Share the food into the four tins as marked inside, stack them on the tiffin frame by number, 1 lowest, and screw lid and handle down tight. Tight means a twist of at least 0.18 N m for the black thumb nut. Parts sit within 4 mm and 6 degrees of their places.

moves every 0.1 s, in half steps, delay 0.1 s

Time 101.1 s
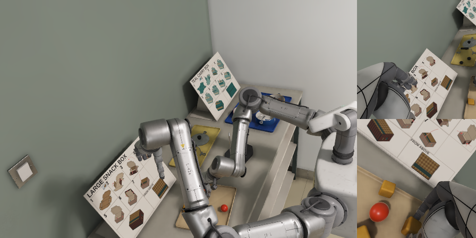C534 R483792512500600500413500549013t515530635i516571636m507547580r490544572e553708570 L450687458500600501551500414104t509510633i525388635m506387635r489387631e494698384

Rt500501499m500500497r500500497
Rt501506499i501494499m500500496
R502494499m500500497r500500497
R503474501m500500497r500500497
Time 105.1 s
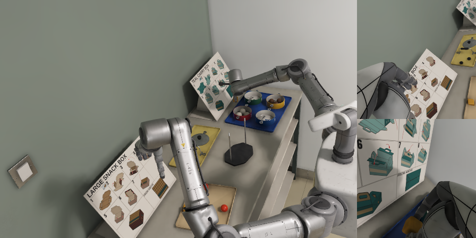C534 R552773685500600499523500597012t515530634i517569636m507547574r489545565e623706614 L450686459500600500551500414104t509510633i525388635m506387635r489387631e494698384

R580504577503520501500e495518504
R579508575502518499500e486522504
R573514569502516499500e480528504
R555522548502512499500
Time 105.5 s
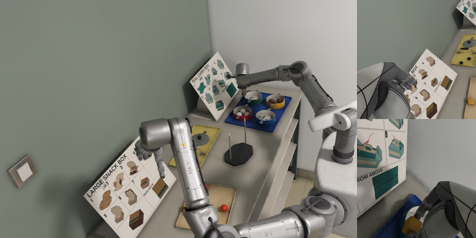C534 R570775704500600500538500592012t515530634i517569636m507547574r489545565e623711616 L450686459500600500551500414104t509510633i525388635m507387635r489387631e494698384

R534524529
R515514511502502499500
R505504502
hold
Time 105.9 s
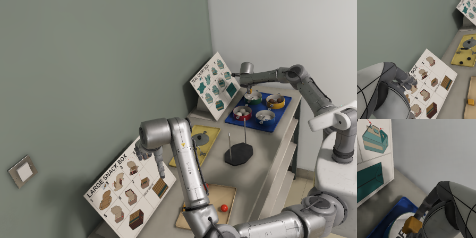C534 R576780710500600500542500591012t515530634i517569636m507547574r489545565e622714616 L450686459500600500551500414104t509510633i525388635m506387635r489387631e494698384

hold
hold
Rt502504499i500496499m500500499
R500496494t502504499
R499496492t502504499
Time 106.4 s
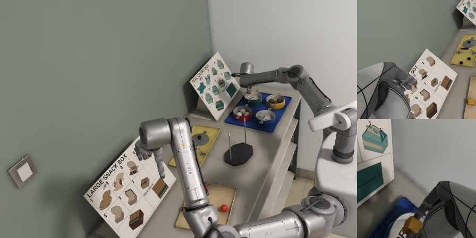C534 R576780710500600500542500591011t515530634i517569636m507547574r489545565e622715616 L450686459500600500551500414104t509510633i525388635m506387635r489387631e494698384

Rt502504499
Rt502504499
Rt502504499
Rt502504499
